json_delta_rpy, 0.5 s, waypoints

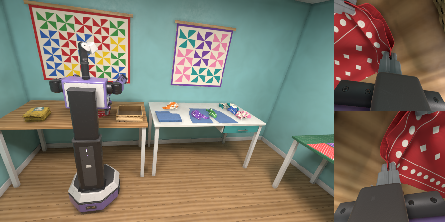R 502 -92 36, -11 2 -99, -65 75 9, 3. L 383 -103 37, 14 0 -99, -66 -75 -9, 3. Base. Camera -1437 -382 881, 89 -22 -39, -20 -98 9

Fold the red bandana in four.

{"right": {"position": {"x": -0.1, "y": 44.0, "z": 55.4}, "rotation": {"roll": -5.3, "pitch": 2.2, "yaw": -13.0}, "grip": 0.06}, "left": {"position": {"x": -1.3, "y": 45.5, "z": 55.9}, "rotation": {"roll": -5.8, "pitch": -3.5, "yaw": 11.4}, "grip": 0.00}, "base": {"forward": -0.2, "left": 0.0, "turn_left": 0.0}}
